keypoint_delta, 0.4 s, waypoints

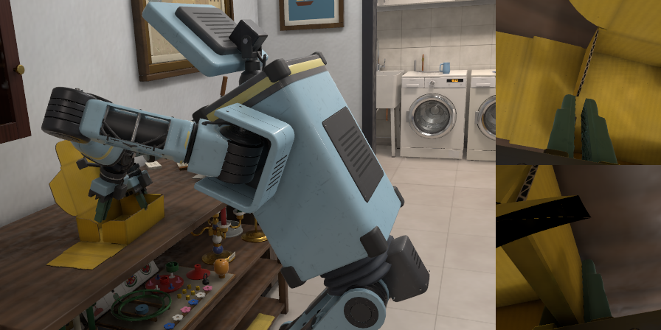R -340 525 1539, 36 93 -11, 30 -1 95, 10. L -425 460 1326, -38 92 13, 30 0 95, 8. Base. Camera 1344, -1 25 97, 100 5 0

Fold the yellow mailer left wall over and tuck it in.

R496525500521491500518491492 L444473466583519466587519481 B500500500
